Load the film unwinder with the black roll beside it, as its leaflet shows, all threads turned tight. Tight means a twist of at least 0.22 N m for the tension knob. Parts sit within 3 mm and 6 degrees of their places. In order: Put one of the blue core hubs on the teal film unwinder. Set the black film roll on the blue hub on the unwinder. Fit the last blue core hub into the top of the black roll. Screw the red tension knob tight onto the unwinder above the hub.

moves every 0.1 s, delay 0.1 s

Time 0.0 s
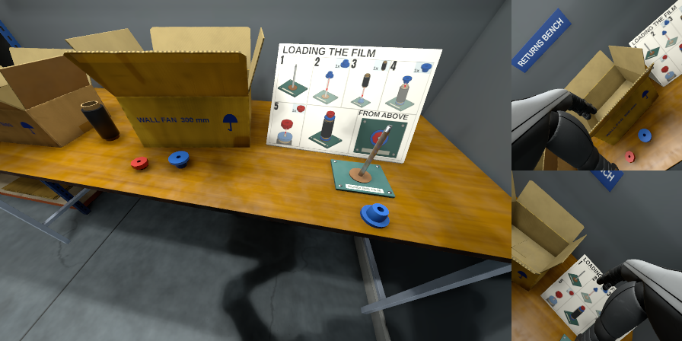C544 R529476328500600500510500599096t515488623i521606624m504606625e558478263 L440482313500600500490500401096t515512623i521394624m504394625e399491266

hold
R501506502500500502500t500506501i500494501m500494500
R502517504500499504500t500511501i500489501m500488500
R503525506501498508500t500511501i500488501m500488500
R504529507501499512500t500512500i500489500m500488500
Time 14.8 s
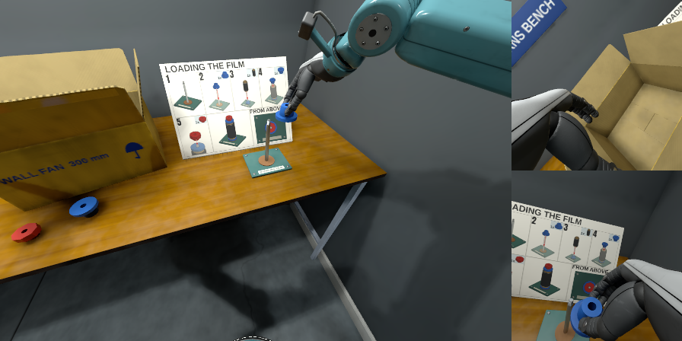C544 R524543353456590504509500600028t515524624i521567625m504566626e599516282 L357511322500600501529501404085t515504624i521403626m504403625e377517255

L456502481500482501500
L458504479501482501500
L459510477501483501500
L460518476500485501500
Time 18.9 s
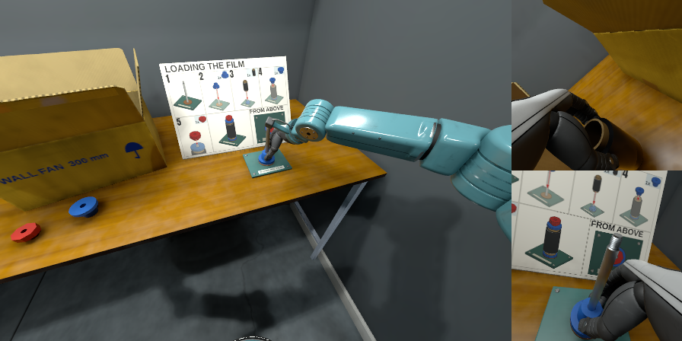C544 R514586362456590501509503600028t515523625i521566625m505565625e590537290 L313570305498600502545502411050t516487624i521421625m504422625e370543232

hold
Rt501512498i500493498m500497499 L501489499
Rt500501500i500499500m500500501 L506479495
R501500500500499500500t500499500i500501500m500501500 L521481485500502499500
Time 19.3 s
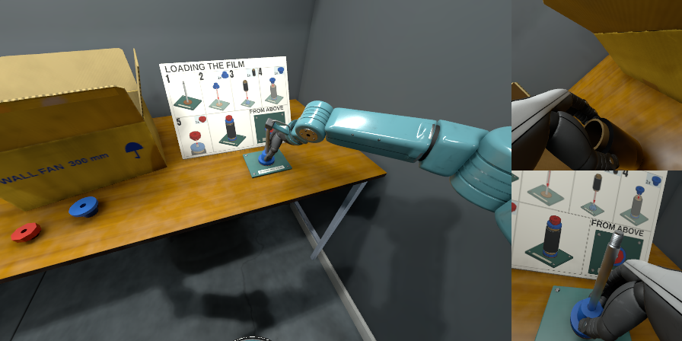C544 R514586362456590502509503600029t515522625i521566625m504566625e590537290 L313567304498600502545502411050t516487624i521421625m504422625e370542232

R501499500t500499500i500502500m500502500 L535490474499504498500
R505490499t500499500i500502500m500503500 L542497468499506498500e505524463
R511480499t500498500i500503500m500503500e509486496 L546500468499507498500e508526465
R518473499500499499500t500494500i500509500m500509500 L548501470499508497500t500477496i500513498m500508499e510524468
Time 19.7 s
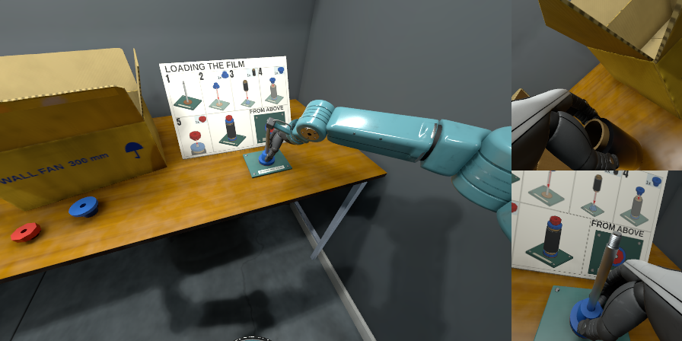C544 R515584361456590501508503600033t515520625i521568625m504568626e592534289 L328563294500600501540501408050t516487624i521421625m504422625e372552218

R522472498500497498500t500493499i500511500m500511499 L549502473499509497500e510518472
R522480499500492495500t500495500i500508500 L550501476498510497500e510515476
R521489500500488492500t500498500m500504500 L552500480498511498500e509513482
R519496501500487490500 L554499485498513498500e507510488
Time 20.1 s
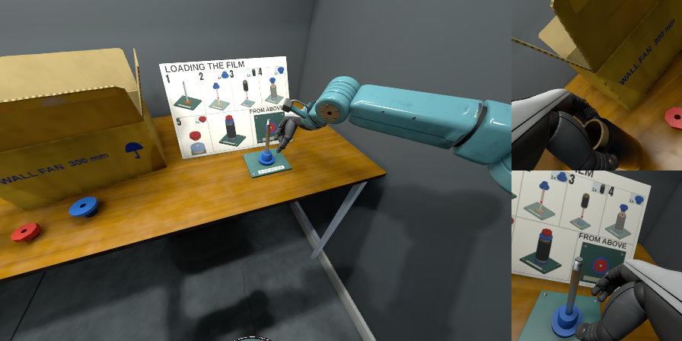C544 R524574361461592498500502600051t515513625i521579625m504579625e597529286 L349564283502600499527499404050t515486624i522421625m504421626e376559207

R518498502501487490500 L555497490497515498500
R521498504502487489500 L555494497497517498500e500493494
R526497505503487489500 L555492503497518499500
R531496507503487489500 L555491509498517499500
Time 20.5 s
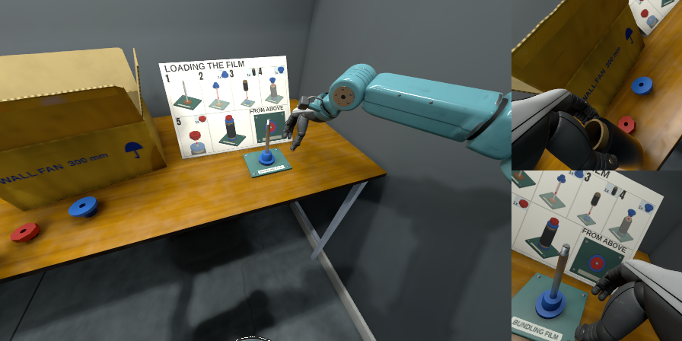C544 R532573362474596494484501599051t515513625i521579625m504580626e598528286 L369562280503600496509496400050t515486624i522421625m504421626e378559204

R536496508503487489500t500501500 L554490515498517499500t502478496
R538496509504487489500 L553489519498516499500e488484530
R538497508505488490500 L552487522498514500500e487482536
R532497507504490492500 L550486524499512500500e489477540
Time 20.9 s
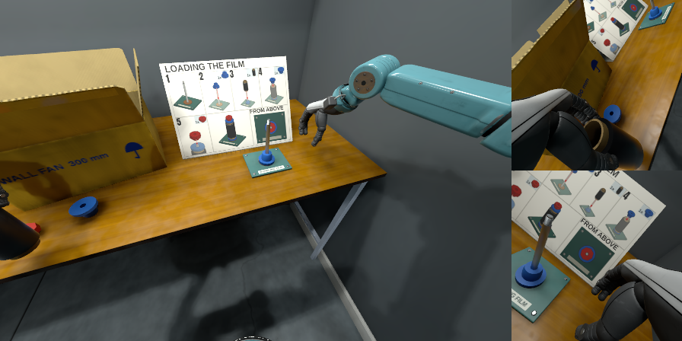C544 R550571366492600497463500593050t515514625i521579625m504580626e602528284 L395557286501600492482492402050t515486624i522421625m504421626e372551216

R524498505503492494500 L548486525499510499500
R512499503 L547486526499508499500
R504500501500499499500 L546486527499506499500
L546485528500505499500
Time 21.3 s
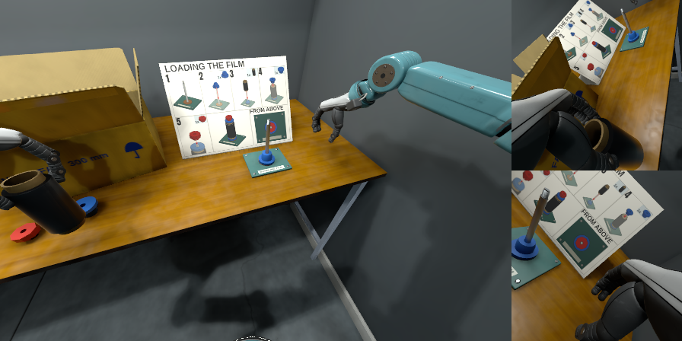C544 R558571368499600500454500589050t515514625i521579625m504580626e603529283 L415551297499599490469490406050t515486624i522421625m504421626e370539235

L545485528500503499500
L545485528500502499500
L545485528e517472545
L545485529501500498500e522472543
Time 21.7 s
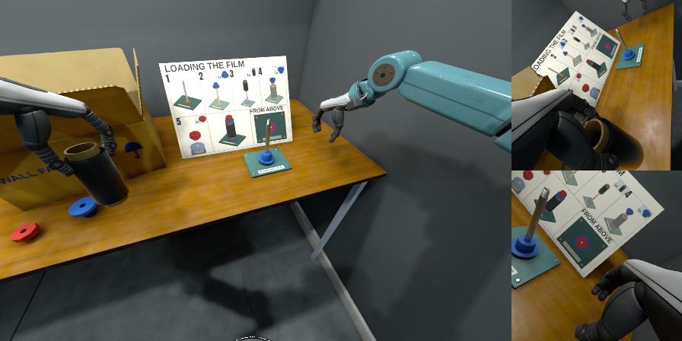C544 R558571368500600500454500589050t515514625i521579625m504580626e603529283 L435545310500599489464490407050t515486624i522421625m504421626e375526256

L544485529e524475540
L544487530502499499500e529476539
L544486530
L544486530503499499500
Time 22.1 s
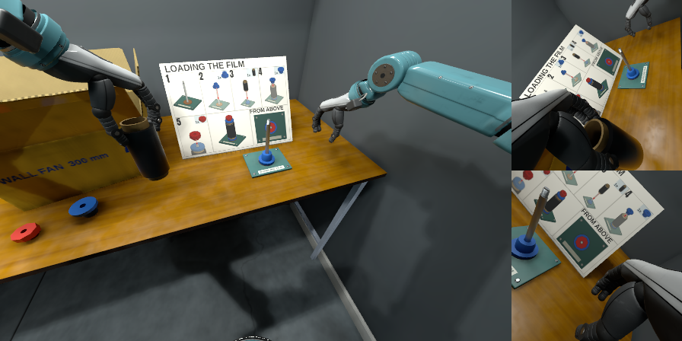C544 R558571368500600500455500589050t515514625i521579625m504580626e603529283 L451540321501599490465491407050t515486624i522421625m504421626e384518270

L544486530503498500500
L543487530503498500500
L543487531503499500500
L543487531504499500500e543485522
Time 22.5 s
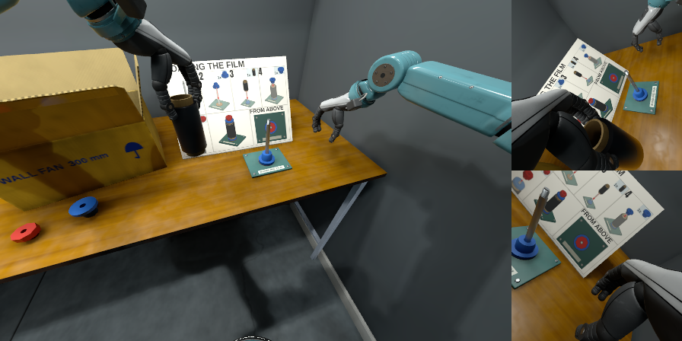C544 R558571368500600500455500589050t515514625i521579625m504580626e603529283 L470534335501600493467494406050t515486624i522421625m504421626e400510284

L544487531504499500500e544486518
L543487531504499500500e549487517
L542487531504499500500e549491514
L539489528504499501500e547492509
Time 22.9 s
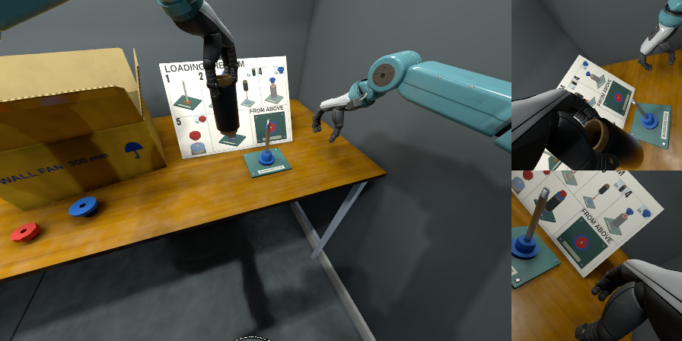C544 R558571368500600500455500589050t515514625i521579625m504580626e603529283 L491528350501600498469498405050t515486624i522421625m504421626e425503295

L533491524504499501500
L523492517t503478496i499513498
L513495510502500500500
L505497505
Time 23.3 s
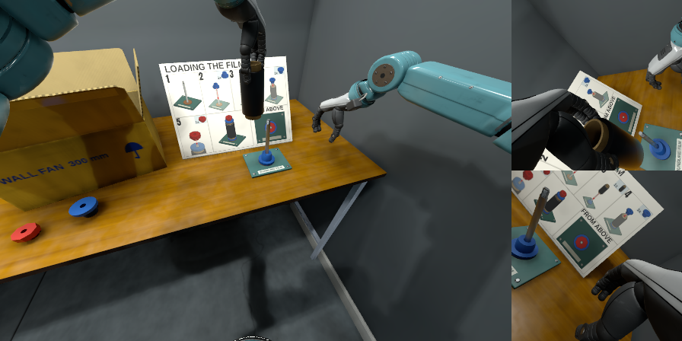C544 R558571368500600500455500589050t515514625i521579625m504580626e603529283 L503525359500600501470501405050t516486624i522421625m504422626e440502297

hold
L499500500501500500500
hold
Lt500478496m500508498
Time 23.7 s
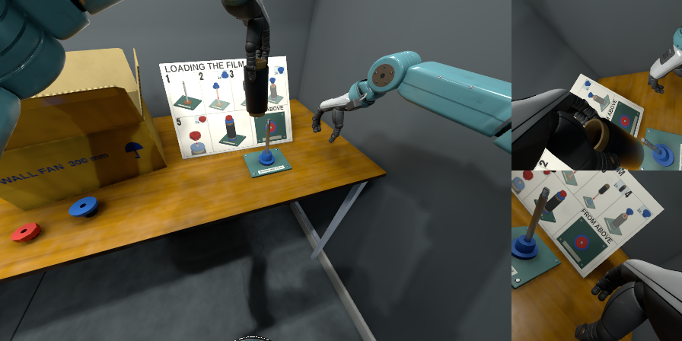C544 R558571368500600500455500589050t515514625i521579625m504580626e603529283 L504525360500600503470502405050t517486624i521421625m504422626e440502297

L500499500
hold
hold
L511500500
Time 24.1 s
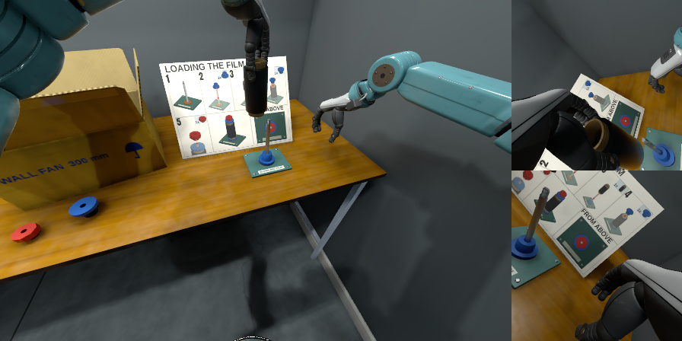C544 R558571368500600500455500589050t515514625i521579625m504580626e603529283 L504525360500600503470502405050t517486624i521421625m503422625e440502297

L521502501500500501500
L524510502
L519519502499500501500
L510530501t499478496m501508498
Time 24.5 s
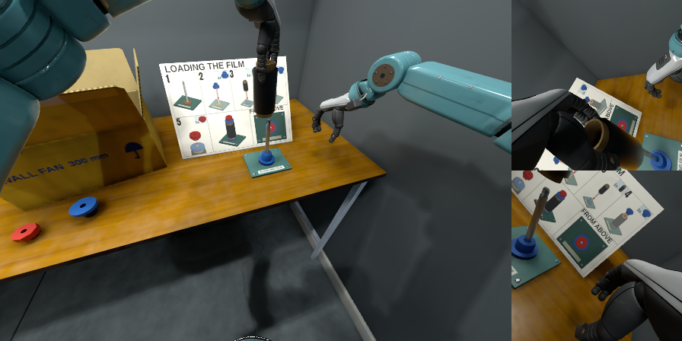C544 R558571368500600500455500589050t515514625i521579625m504580626e603529283 L512528361499600502469502405050t517486624i521421625m503422625e448504298

L503539500
L499544500e486517508
L500545500e488514506
L500541500
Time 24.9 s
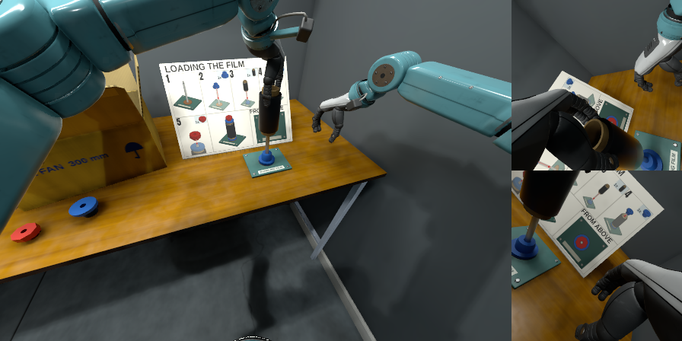C544 R558571368500600500455500589050t515514625i521579625m504580626e603529283 L514544361498600502470501405050t515486624i521421625m504422625e444510301

L500536500
L500528500
L500521500
L500516500
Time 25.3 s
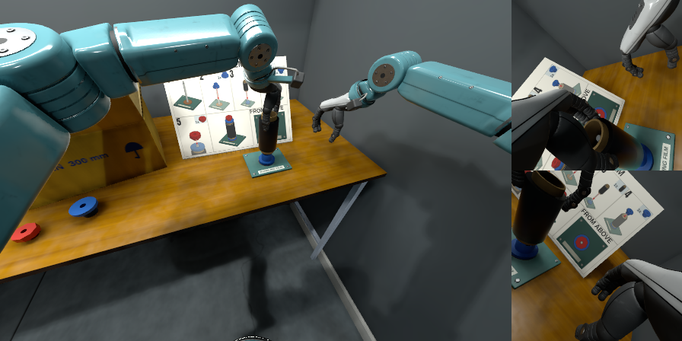C544 R558571368500600500455500589050t515514625i521579625m504580626e603529283 L514559361498600502469501405050t515486624i521421625m504421625e442516303

L500514500
L500512500
L500508500
hold
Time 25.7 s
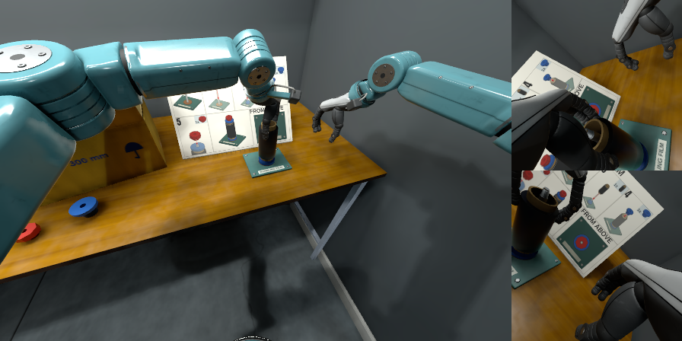C544 R558571368500600500455500589050t515514625i521579625m504580626e603529283 L514565361498600502469501405050t515486624i521421625m504421625e441519304

hold
L500501500500499500500t501483498i499510499m500507498
Lt500494500i500503500m500502500
L500501500500499500500t500501500i500499500m500499500
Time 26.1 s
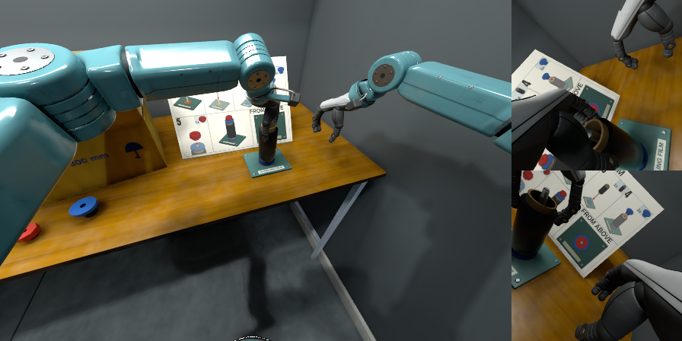C544 R558571368500600500455500589050t515514625i521579625m504580626e603529283 L514565361499600502470501405050t515487624i521421625m504422625e441519304

Lt500501500i500499500
L500500500500499500500t500501500i500498500m500498500
L500498500t500501500i500498500m500497500
L500487500500499500500t500505500i500494500m500494500
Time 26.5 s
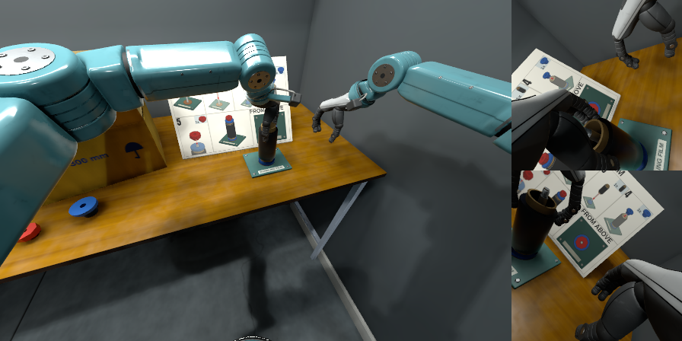C544 R558571368500600500455500589050t515514625i521579625m504580626e603529283 L514565361499600502471501404055t515489624i521419625m504419626e441519304

L498475499t500509500i500490500m500490500
L486469495500500501500t500512500i500488500m500488500e490481494
L472472491t500508500
L458481486500500502500
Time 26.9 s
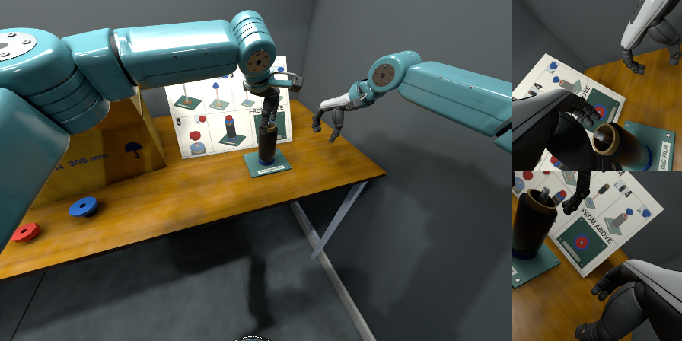C544 R558571368500600500455500589050t515514625i521579625m504580626e603529283 L510555359498600502472501404077t515499625i522407625m504408626e436512301

L451491482500501502500
L448498479500502502500
L448503478500503502500e447503481
L449506477500504502500e448505477
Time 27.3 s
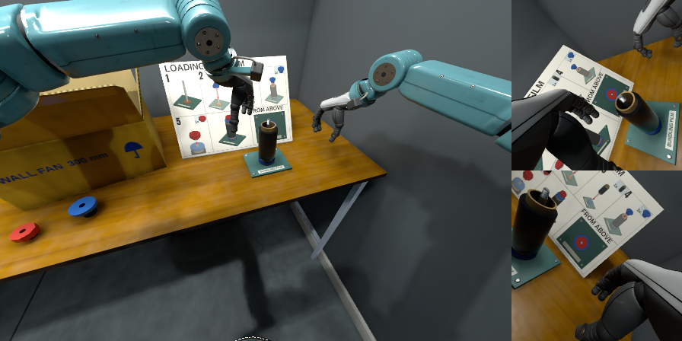C544 R558570367500600500455500589050t515514625i521579625m504580626e603529283 L489551351496600503470501405081t515502624i522405625m504405626e414512295

L449508476500505502500e450509474
L450510475500506502500e452513471
L451511475500506502500
L451512475499506501500
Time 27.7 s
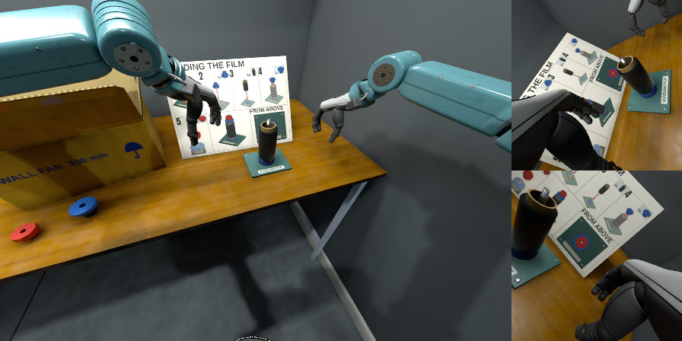C544 R558571368500600500455500589050t515514625i521579625m504580626e603529283 L467555341493600505463502407081t515502624i522405625m504405626e394517282

R500500500 L451513475499506501500
L451513475500506501500
L451512475500506502500
L450512476500505502500
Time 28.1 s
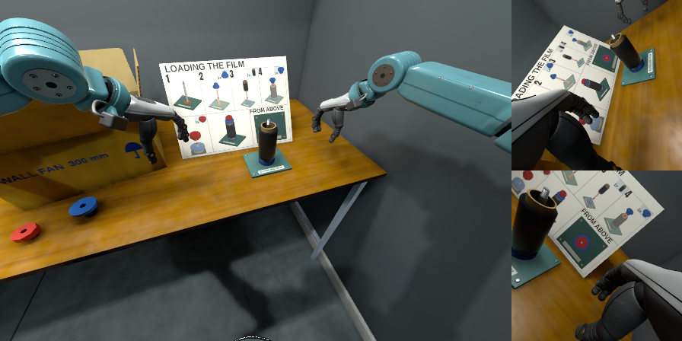C544 R558571368500600500455500589050t515514625i521579625m504580626e603529283 L446561330492600506454502411081t515502624i522405625m504405626e378528263

L450512476500504501500
L450511476499504501500
L450511477499504502500
L450511478500503502500e494522451
